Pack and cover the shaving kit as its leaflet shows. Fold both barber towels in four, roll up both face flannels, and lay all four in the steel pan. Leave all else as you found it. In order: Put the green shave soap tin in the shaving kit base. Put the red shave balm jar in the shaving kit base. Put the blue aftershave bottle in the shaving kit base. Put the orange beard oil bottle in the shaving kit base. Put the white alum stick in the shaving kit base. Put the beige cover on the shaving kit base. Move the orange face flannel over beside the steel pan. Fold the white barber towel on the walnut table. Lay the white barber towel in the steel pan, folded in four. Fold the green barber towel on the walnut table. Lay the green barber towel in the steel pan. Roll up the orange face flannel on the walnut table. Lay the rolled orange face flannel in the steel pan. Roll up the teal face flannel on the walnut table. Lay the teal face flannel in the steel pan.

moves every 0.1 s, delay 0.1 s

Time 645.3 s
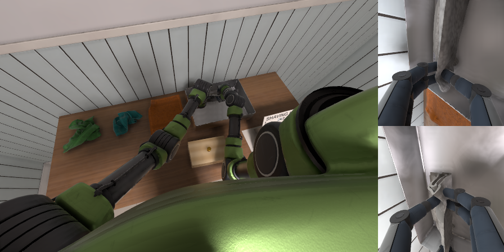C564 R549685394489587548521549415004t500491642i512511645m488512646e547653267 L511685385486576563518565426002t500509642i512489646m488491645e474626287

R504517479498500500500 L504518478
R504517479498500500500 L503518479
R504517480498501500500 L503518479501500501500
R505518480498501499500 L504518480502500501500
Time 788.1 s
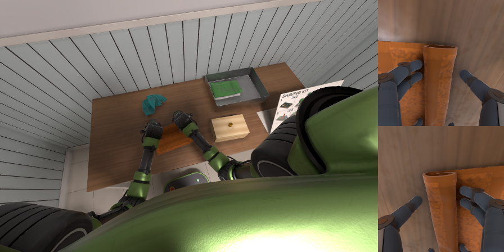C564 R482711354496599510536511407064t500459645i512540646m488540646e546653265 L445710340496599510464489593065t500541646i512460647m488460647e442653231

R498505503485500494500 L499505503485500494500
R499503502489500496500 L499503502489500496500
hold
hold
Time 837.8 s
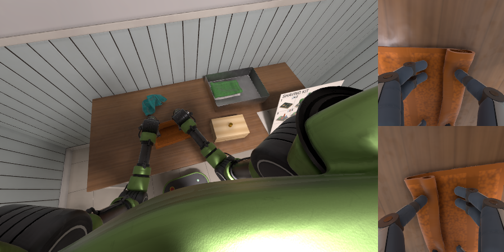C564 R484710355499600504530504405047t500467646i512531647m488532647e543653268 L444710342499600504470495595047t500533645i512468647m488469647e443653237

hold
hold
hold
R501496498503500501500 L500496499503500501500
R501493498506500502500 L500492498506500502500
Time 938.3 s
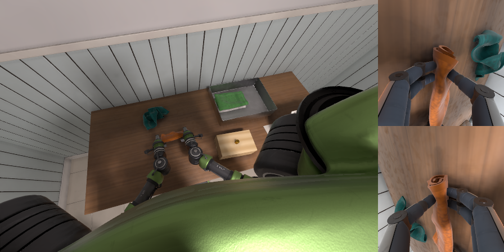C564 R493708334483581555524558422016t500483645i512516647m488516647e576647245 L452708321482582555475442578016t500517646i512484647m488484647e428648203

R501503493 L502503493508501502500t500499500
hold
hold
Lt500499500
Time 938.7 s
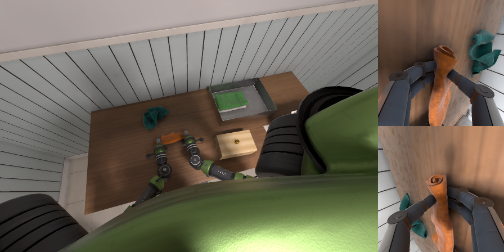C564 R494709332480575563523566429015t500484645i512516647m488516647e579646246 L453709319480575563478433571016t500517646i512484647m488484647e425648203

hold
hold
R501500498498500499500t500498501i500501500m500501500 L501500498498500499500t500501500i500499500m500498500
R502499496496500498500t500496501i500503500m500503500 L501500496496500499500t500503500i500497500m500496500
R502499495494500498500 L501500495494500498500t500504500
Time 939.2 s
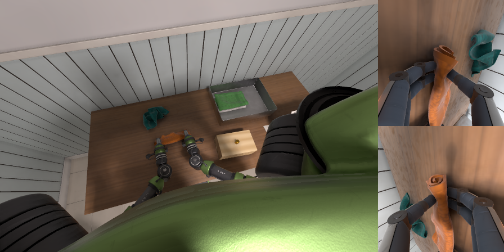C564 R494709332480575563523566428017t500483645i512517647m488517647e579646246 L453709318480575563477434572017t500517646i512483647m488483647e425648203

R502499494493500498500t500496500i500503500m500503500 L501499494493500498500i500497500
R502500494492500498500i500503500 L502499494492500498500t500503500i500497500m500498500
R503499494492500498500t500497500i500503500m500503500 L502499494492500498500t500503500i500497500m500497500
R502499495493500498500i500503500 L502499494492500497500i500497500
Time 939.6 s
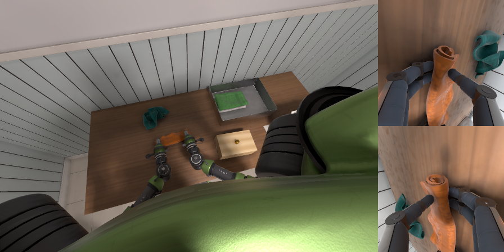C564 R495709330482579558524561424024t500479646i512520647m488520647e580646245 L453709317482579558476439576024t500521646i512480647m488480647e424647202

R502499494493500497500t500497500i500503500m500503500 L501500494492500497500t500503500i500497500m500497500
R502500494492500497500 L501500494492500497500
R503500493490500497500t500497500i500503500m500503500 L501500493491500497500t500503500i500497500m500498500
R504500493489500497500i500502500 L501500492490500497500
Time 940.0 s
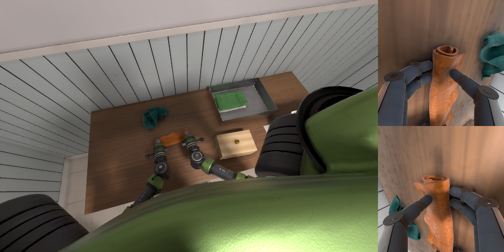C564 R495709328484585550526553419030t500475646i512523647m488523647e580645244 L454709315484585550474448581031t500524646i512477647m488477647e425647201

R504500493489500496500t500498500i500502500m500503500 L501500491489500497500t500502500i500498500m500498500
R504500492489500496500 L501500491489500496500
R504500492489500496500i500502500 L501500491489500496500i500499500m500498500
R504500492489500497500 L501500492489500497500
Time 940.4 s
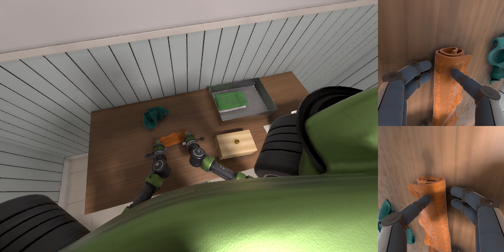C564 R497709326487590541527543414035t500473646i512525647m488525647e579645243 L454709312487590541473457586035t500526646i512475647m488475647e426647200

R504499493490500497500t500499500 L501499492490500497500t500501500i500499500
R504499493491500497500m500501499 L501499491490500497500t500501499
R504499493491500497500t500499499 L501499491491500497500t500502499i500499499m500499499
R505500492491500497500 L501500491491500497500
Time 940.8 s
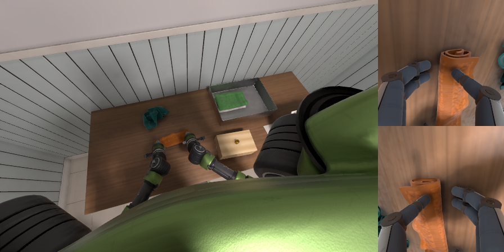C564 R498709323490595531528532410036t500473646i512527647m488526647e578646242 L454709309490595531471468590036t500527646i512474647m488474647e427647200

R504500492491500497500t500499500 L501500492492500497500t500501500i500499500m500499500
L501499494494500498500
hold
hold
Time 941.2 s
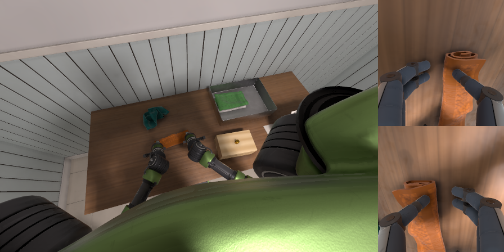C564 R499710321493597522529523407038t500471646i512527647m488527646e576646242 L455709307493597522471477593039t500529645i512473647m488473647e429647200

R501500499
hold
hold
R500494499i500501500m500501501 L500495499
R500489499t500499500i500502500m500501501 L500489499t500501500i500499500m500499500
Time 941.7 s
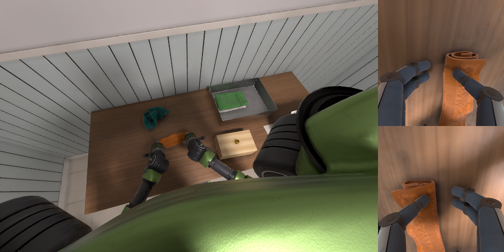C564 R500710321494598521529522407038t500471646i512527647m488527646e576646241 L455709306493598521471478593039t500529645i512473647m488473647e429648200

R500484499m500501500 L500485499
R500483499t500497500i500504500m500503500 L500483500t500504500i500496500m500496500
R498486502t500497500 L500486503t500503500
R495489506498500500500t500497500m500503500 L500489508498500499500t500503500i500496500m500496500
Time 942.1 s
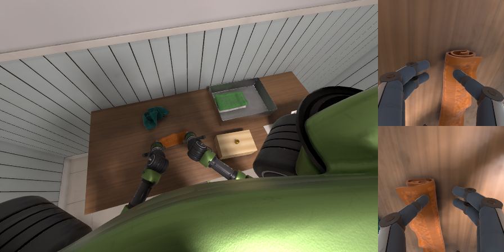C564 R500705321494598521529522407042t500470646i512529647m488529647e577646241 L455705306493598521471478593043t500531645i512471647m488471647e429647200

R493492510497500499500t500496500i500504500m500505500 L500492512497500499500t500504500i500496500m500496500
R492494512496500499500m500504500 L500494514496500499500i500496500m500496500
R492494513495500499500t500494500i500506500m500506500 L500494515496500499500t500505500i500495500m500495500
R492495512495500499500t500497500i500503500m500503500 L500495515495500499500
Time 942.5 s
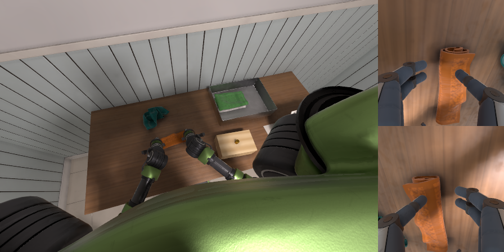C564 R498703323494598518529519406049t500466646i512533647m488533647e573647242 L455703309494598518470481594050t500534645i512467647m488467647e431649203

R492494512495500498500t500494500i500506500m500506500 L500495514495500498500t500506500i500494500m500494500
R492495511496500498500t500497500i500503500m500503500 L500495514495500498500t500504500i500496500m500496500
R493497510495500498500t500493500i500507500m500507500 L500497512495500498500t500506500i500494500m500494500
R493499509494500498500t500497500i500504500m500504500 L500498511494500498500t500503500i500496500m500496500
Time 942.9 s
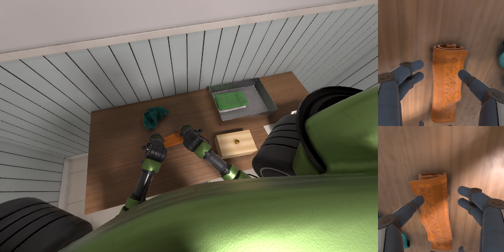C564 R495701327496599513530513405060t500461646i512538647m488538647e566650246 L455701314496599513470487594062t500540645i512461647m488461647e435651209

R494500508493500498500t500493500i500507500m500507500 L500500509494500498500t500506500i500494500m500494500
R494501507493500498500t500496500i500504500m500504500 L500501509493500498500t500504500i500496500m500496500
R495502506493500498500t500493500i500507500m500507500 L500502508493500498500t500507500i500493500m500493500
R495502506493500498500t500496500i500504500m500504500 L500502508493500498500t500504500i500496500m500496500
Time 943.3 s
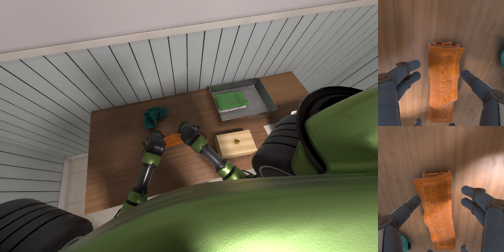C564 R493701329498600505530506405073t500454646i512544647m488544647e561651250 L455701317498600506470494595073t500546645i512456647m488456647e438652215

R495502506493500498500t500494500i500507500m500507500 L500502508493500498500t500506500i500493500m500493500
R496502506493500498500 L501502507493500498500
R497501504 L501501505
Lt500502500
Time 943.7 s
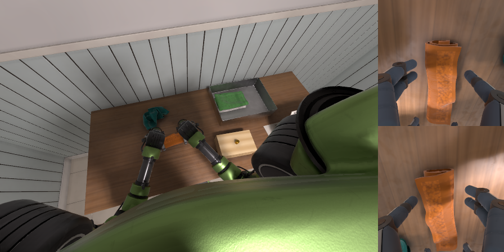C564 R492702331500600499530499405084t500449646i512550647m488550647e557652253 L455702319500600499470501595084t500551646i512450647m488450647e440653220

hold
hold
R500499499
hold
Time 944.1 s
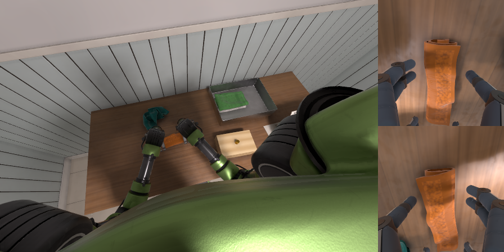C564 R492703332501600496530496405086t500448646i512552647m488552647e555653254 L455702320501600496470504595087t500553646i512448647m488448647e440653221

R499503500500499499500t500501500m500499500 L500503500499500499500t500497500i500501500m500501500
R499509500498499499500t500505500i500497500m500497500 L501509500498499499500t500494500i500504500m500504500
R499515500497499499500t500501500i500500499m500500499 L501515499497499499500t500498500i500501500m500501500
R499519500497499499500t500504500i500497500m500497500 L502519499497499499500t500501500
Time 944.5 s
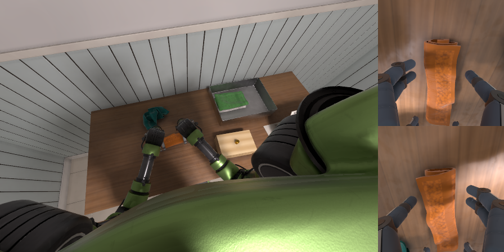C564 R491704332502600495531495405083t500450646i512551647m488550647e555653255 L455704320502600495469505595082t500549646i512450647m488450647e440653222

R498520500497498499500t500499500i500499500m500499500 L502520499497499499500t500502500i500500499m500500499
R498520500496498499500 L502520499496498499500
R498516500497498499500 L502516499497498499500
L501510499
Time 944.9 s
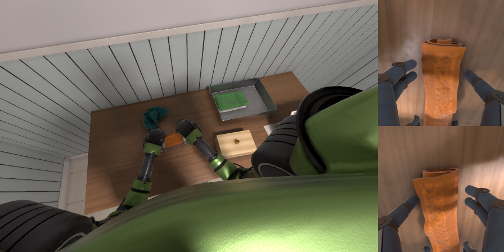C564 R491710332503600491532491406082t500450646i512549647m488549647e553653257 L455710320503600491468509594083t500551646i512451646m488451646e441653224

R500505499 Lm500500501
Li500500501
Rt500501500i500499500m500499500 Lt500498500i500503501m500503501
Rt500504500i500496500m500496500 Lt500495500i500505501m500506500
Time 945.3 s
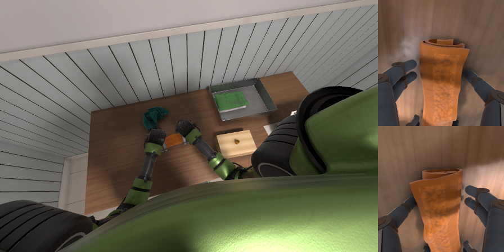C564 R490712332503599490533490406082t500450646i512549647m488549647e553653257 L456712320503599490467510594083t500551646i512450646m488450647e441653224

Rt500508500i500494500m500494500 L500500499t500499500i500501500m500500499
Rt500509500i500493500m500493500 Lt500495500i500504500m500503500
Rt500499500i500501500m500501500 Lt500501500i500500499m500499500
Ri500502500
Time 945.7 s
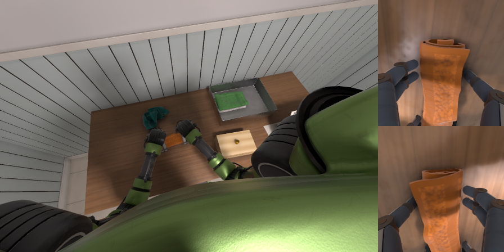C564 R491712332503599490533490406071t500456646i512544647m488544647e553653257 L456712320503599490467510594077t500548646i512453647m488453646e441653224

Rt500494500 Li500499500
Rt500495499
R500500499t500502500i500499500m500498500 Lt500498500i500502500m500501500
Rt500507500i500496500m500495500 L501500499t500494500i500505500m500504500
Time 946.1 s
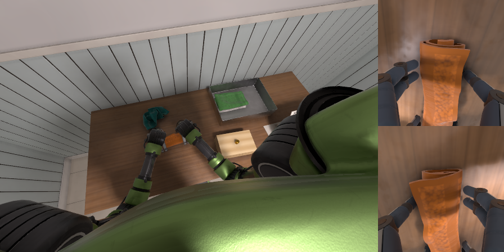C564 R491712332503599490533490406078t500452646i512546647m488547647e553653257 L456712320503599490467510594077t500548646i512453647m488453647e441653224

R500500498t500511500i500493500m500493500 Lt500490500i500508500m500507500
Rt500510499i500493499m500493499 Lt500490500i500508500m500508500
R501500498t500498500i500501500m500501500 L500500498t500502500i500499500m500499500
Rt500494500 Lt500506500i500496500m500497500
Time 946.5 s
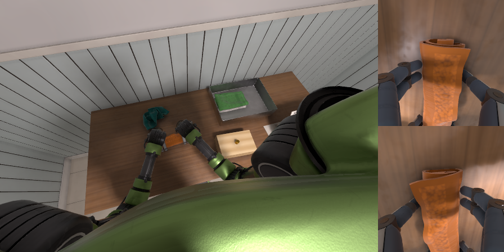C564 R491712332503599490533490406061t500461645i512540646m488540646e553653257 L456712320503599490467510594062t500539646i512461646m488460647e441653224

Rt500496500i500501500m500501500 Lt500505500i500498500m500499500
L500500499
R500500499t500502500i500499500m500499500 Lt500499500i500501500m500501500
Rt500506500i500497500m500497500 L501501499t500495500i500503500m500503500
R500500498t500509500i500494500m500494500 Lt500491499i500506499m500506499
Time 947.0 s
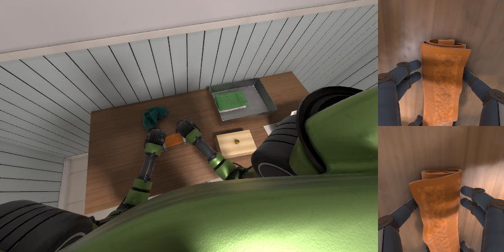C564 R491712332503599490533490406067t500457645i512542647m488542646e553653257 L456712320503599490467510594068t500543646i512458647m488458647e441653224

Rt500510499i500493499m500492499 Lt500490499i500508499m500507499
Rt500509498i500492499m500492499 Lt500490499i500508500m500507500
Rt500506499 Lt500493499i500507500m500506500
Rt500503500i500496500m500497500 Lt500494500i500506500m500506500
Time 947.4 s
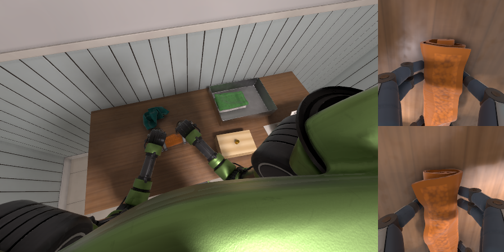C564 R491713331503599490533490406048t500468644i512534646m488534646e553653257 L456713319503599490467510594050t500533645i512466646m488465646e441653224

R501500499t500498501i500500501m500500501 L500499499
Rt500495501i500502501m500502501 L500499498m500503500
Rt500494501i500503501m500503501 Li500502500m500502500
hold
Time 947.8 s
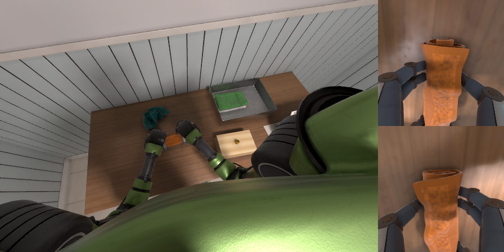C564 R491713331503599490533490406049t500467645i512533647m488533646e553653257 L456712319503599490467510594041t500528645i512470646m488470646e441653224

hold
R500500499t500502500i500498500m500498500 Lt500501500
Rt500506499i500495499m500495499 Lt500503501i500499501m500499501
Rt500510499i500492499m500492499 L500500499t500505501i500497501m500497501
Ri500493499m500493499 Li500496501
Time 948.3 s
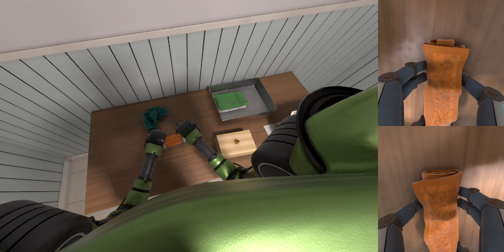C564 R491713331503599490533490406047t500468645i512532646m488532646e553653257 L456713319503599490467510594043t500530645i512471646m488470647e441653224

Ri500495499 Lt500504500m500498500
Rt500503500i500496500m500496500
Lt500501500i500501499m500501499
R500500499t500499500i500500501m500499500 Lt500496500i500504499m500504499
R501500498t500496501i500502501m500502501 L501500499t500492499i500507499m500507499
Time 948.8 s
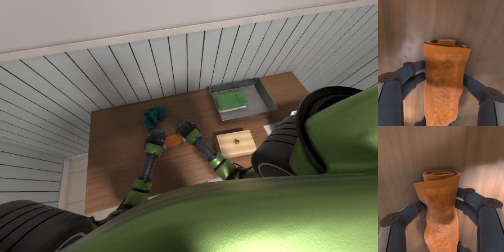C564 R491713331503599490533490406033t500475644i512525646m488525646e553653257 L456712319503599490467510594047t500533645i512468647m488468647e441653224

Rt500495501i500504501m500504501 Lt500490498i500507499m500507499
Rt500496501 Lt500492498i500507499m500506499
Rt500496501 Lt500496500
R500500499 L500500499i500502500m500502500
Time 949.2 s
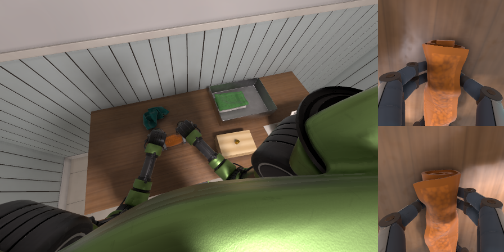C564 R491713331503599490533490406039t500472645i512528647m488528647e553653256 L456713319503599490467510594033t500524644i512475646m488475646e441653224

Rt500500501i500498500m500499500 Lt500500501
Lt500502501i500498501m500499501
Rt500501500m500498500 Lt500503501i500499501
R500501499t500505499i500495499m500495499 Li500499501
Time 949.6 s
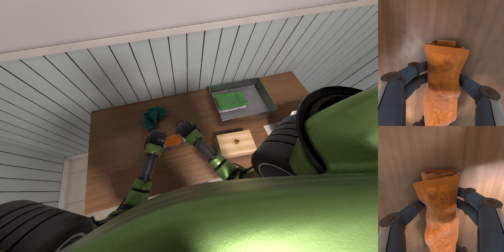C564 R491713331503599491533490406039t500472646i512527647m488528647e553653257 L456713319503599490467510594032t500524645i512475646m488475646e441653224

Rt500509497i500493498m500493498
Rt500510497i500493498m500493498 Lt500502501
Rt500508498i500494499m500494499 Lt500499500i500501500
Ri500496499m500495499 Lt500496499i500504499m500503499
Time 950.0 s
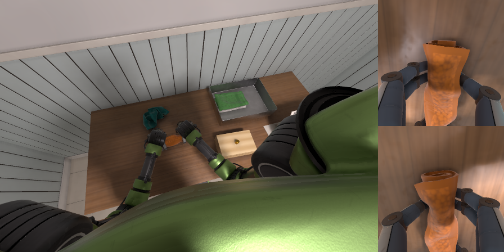C564 R491713331503599490533490406025t500480643i512522645m488522645e553653257 L456713319503599490467510594033t500525645i512474647m488475646e441653224

Rt500503500i500496500m500496500 Lt500492498i500507498m500506499
Rm500497500 Lt500492498i500507498m500507499
Rt500503500i500497500m500497500 L500500499t500493498i500506499
Rt500504500i500497500m500496500 Lt500495499i500505499m500505499
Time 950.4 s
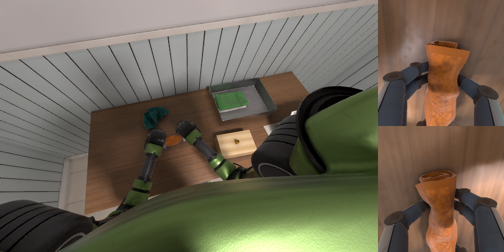C564 R491713331503599490533490406019t500482643i512518645m488519645e553653257 L456713319503599490467510594023t500519644i512480645m488479646e441653224

Ri500496499 Lt500495499m500505499
Rt500504499m500496499 L500501499
Rt500505499i500496499m500496499 Lt500496499i500503500m500505499
Rm500496499 Lt500496499i500503500
Li500503500
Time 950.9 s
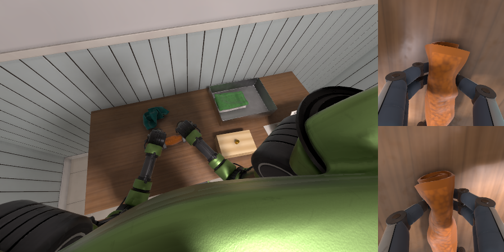C564 R491713331503599490533490406014t500485644i512516645m488516645e553653257 L456713319503599490467510594015t500515643i512484645m488483645e441653224

Ri500497500 Li500503500m500503500
R500501499t500502500i500498500m500498500 Lt500496500
Rt500501500i500499500m500499500 Li500503499
Rt500500501 Lt500497500
Ri500500501m500499500 Lt500498500i500502500
R501499499t500499500 L500499499t500499500i500501501m500501500
R501498499m500500501 L500498499t500501500i500500501
R501495499 L500494499
R501490499t500499500i500501500 L500490499t500502500i500499500m500500501
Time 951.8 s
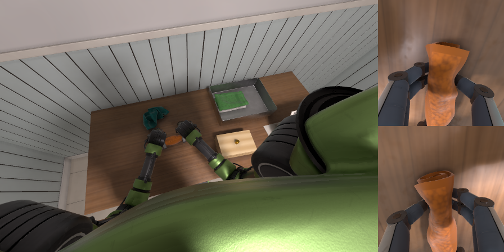C564 R491713331503599490533490406018t500482645i512517647m488517646e553653257 L456713319503599490467510594015t500516644i512484646m488483646e441653224

R501485500m500501500 L500484500t500503501i500498501m500499501
R500480501499500500500t500499501 L499480500t500503501i500498500m500498500
R500478502i500501500 L499477502499501499500m500499500
R499476504498501499500 L498476504498501499500t500502501i500499500
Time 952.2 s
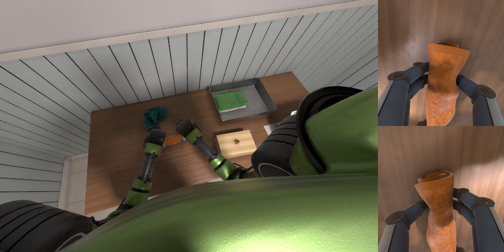C564 R491709331503599490533489406020t500481645i512518647m488518647e553653256 L456709319503599490467510594019t500518645i512483647m488482647e441653224

R499476505 L498476505t500501500
R498475506498501499500 L498476506498501499500
R498475505498501499500 L498476507498501499500t500499500
R498475505498501499500 L498475507497501499500
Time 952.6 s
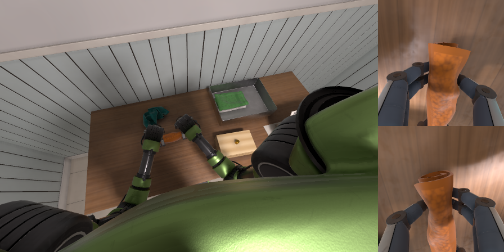C564 R491701333504599488532487406021t500480646i512519647m488519647e550653259 L455701321504599488468513594022t500520646i512482647m488481647e442653227

R498475505498501499500t500500499 L498475506
R498476506497501499500 L498476506497501500500
R499477505 L498477506
R499480505498501499500 L498480506498501500500
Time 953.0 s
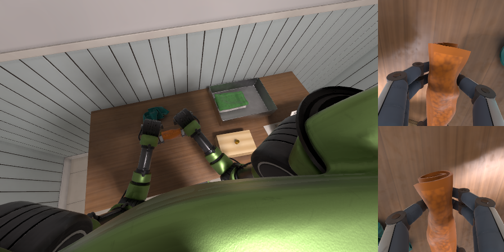C564 R490694335505599486531485406021t500480645i512519647m488519647e548653262 L454694323505599486469515594021t500519646i512482647m488481647e442653231

R499484503 L498484505
R499489502 L499488503
R500493501499500500500
R500496500t500501500
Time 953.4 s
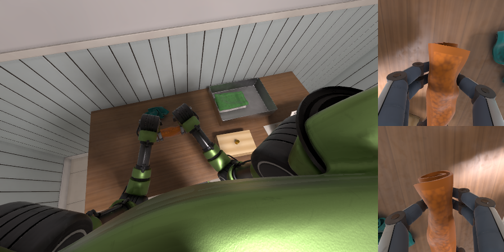C564 R490689336505599484530483406021t500480645i512519647m488519647e546653264 L454689325505599484470517594021t500519646i512482647m488481647e443653234

hold
hold
hold
R500497499 L500497499
R500491499t500500501e500491500 L500491499e500491501
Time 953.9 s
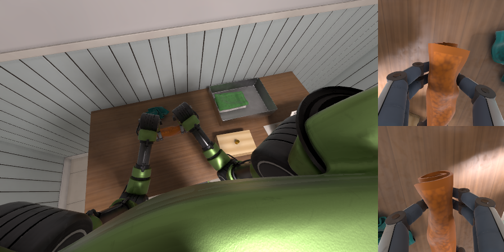C564 R490688336505598483530482406021t500481645i512519647m488519647e545653265 L454688325505599484470517594021t500519646i512482647m488481647e443653235

R500482499e500482500 L500482499e500482501
R500472499e499474501 L500472499e500474502
R500466499t500501500e499471502 L500466499e500471503
R501465499e499471502 L500465499e500471503
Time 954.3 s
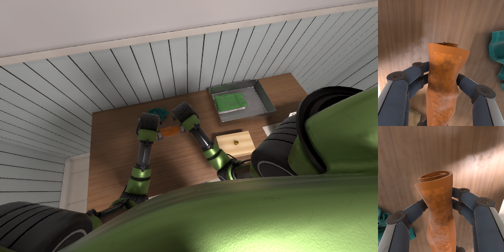C564 R489687336505598483530482406021t500480646i512519647m488519647e545653265 L454687325505599484470517594021t500519646i512482647m488481647e443653235

R500468499e499471501 L500468499e500471502
R500470499e500471501 L500470499e500471502
R500471499e500471500 L500471499e500471501
R500473499e500471500 L501473499e500471501
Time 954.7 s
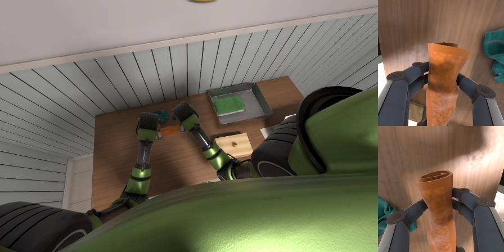C564 R489686336505598483530482406021t500481646i512519647m488519647e545653266 L454686325505599484470517594021t500519646i512482647m488481647e443653236

R501478499t500501499e501472499 L501478498e500472499
hold
Rt500500499
L500498499500500499500
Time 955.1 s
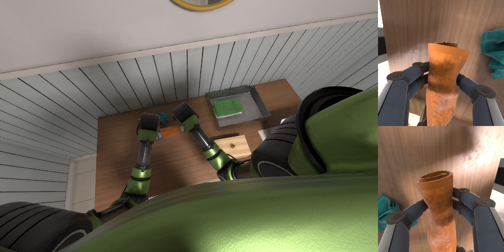C564 R490688336505598483530482406020t500481645i512519647m488519647e545653265 L454688325505599484470517594021t500519646i512482647m488481647e443653235

R500498499
hold
L500498499500500500500
hold
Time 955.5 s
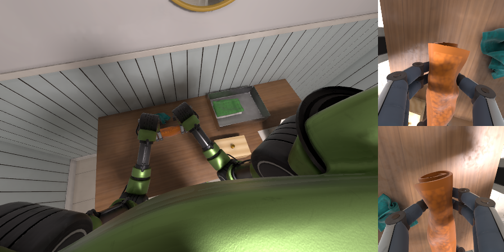C564 R490688336505598483530482406021t500481645i512519647m488519647e545653265 L454688325506598484470517594021t500519646i512482647m488481647e443653235

hold
B500499500
B500498500
B500496500
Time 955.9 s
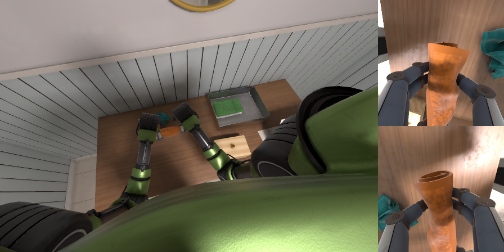C564 R490688336505598483530482406021t500481645i512519647m488519647e546653265 L454688325506598484470517594021t500519646i512482647m488481647e443653235

Rt500500501 B500494500
B500493500
B500492500
B500491500
